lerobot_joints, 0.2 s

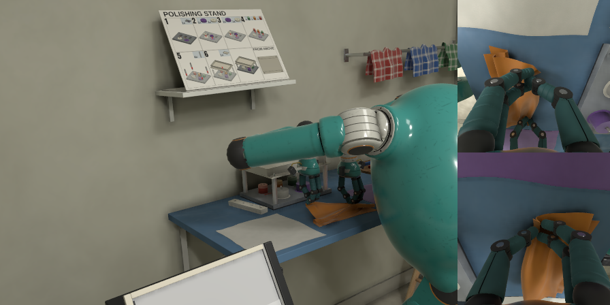R joints 98 46 -86 117 80 -77 -93, 382 -56 17, -1 0 -100, -99 -12 1, 0, tips 0 -1 144, 12 20 146, -12 12 146. L joints 82 57 -61 124 -100 94 83, 386 129 61, -1 0 -100, 100 -1 -1, 0, tips 0 -7 141, 12 -7 144, -12 -4 143. Torso joints 426. Base. Camera -725 1092 558, 84 -50 -21, -52 -85 -7
{"right_j1.pos": 98.0, "right_j2.pos": 46.0, "right_j3.pos": -85.6, "right_j4.pos": 116.8, "right_j5.pos": 79.8, "right_j6.pos": -77.4, "right_j7.pos": -93.5, "right_grip.pos": 0, "right_thumb_x.pos": 0.0, "right_thumb_y.pos": -1.2, "right_thumb_z.pos": 144.2, "right_index_x.pos": 11.5, "right_index_y.pos": 19.9, "right_index_z.pos": 146.3, "right_middle_x.pos": -11.5, "right_middle_y.pos": 11.8, "right_middle_z.pos": 146.0, "left_j1.pos": 81.9, "left_j2.pos": 56.8, "left_j3.pos": -61.4, "left_j4.pos": 124.5, "left_j5.pos": -100.3, "left_j6.pos": 93.6, "left_j7.pos": 83.1, "left_grip.pos": 0, "left_thumb_x.pos": 0.0, "left_thumb_y.pos": -6.8, "left_thumb_z.pos": 141.1, "left_index_x.pos": 11.5, "left_index_y.pos": -7.3, "left_index_z.pos": 144.4, "left_middle_x.pos": -11.5, "left_middle_y.pos": -3.6, "left_middle_z.pos": 143.3, "t1.pos": 426.1, "forward.pos": 0.0, "left.pos": 0.0, "turn_left.pos": 0.0}

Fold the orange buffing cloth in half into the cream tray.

{"right_j1.pos": 97.7, "right_j2.pos": 46.0, "right_j3.pos": -85.8, "right_j4.pos": 116.6, "right_j5.pos": 79.5, "right_j6.pos": -77.1, "right_j7.pos": -93.7, "right_grip.pos": 0, "right_thumb_x.pos": 0.0, "right_thumb_y.pos": 5.6, "right_thumb_z.pos": 140.3, "right_index_x.pos": 11.5, "right_index_y.pos": 11.9, "right_index_z.pos": 144.3, "right_middle_x.pos": -11.5, "right_middle_y.pos": 6.1, "right_middle_z.pos": 143.4, "left_j1.pos": 81.9, "left_j2.pos": 56.8, "left_j3.pos": -61.4, "left_j4.pos": 124.4, "left_j5.pos": -100.3, "left_j6.pos": 93.6, "left_j7.pos": 83.0, "left_grip.pos": 0, "left_thumb_x.pos": 0.0, "left_thumb_y.pos": -23.9, "left_thumb_z.pos": 128.6, "left_index_x.pos": 11.5, "left_index_y.pos": 8.2, "left_index_z.pos": 137.1, "left_middle_x.pos": -11.5, "left_middle_y.pos": 9.3, "left_middle_z.pos": 136.5, "t1.pos": 426.0, "forward.pos": 0.1, "left.pos": 0.0, "turn_left.pos": 0.0}
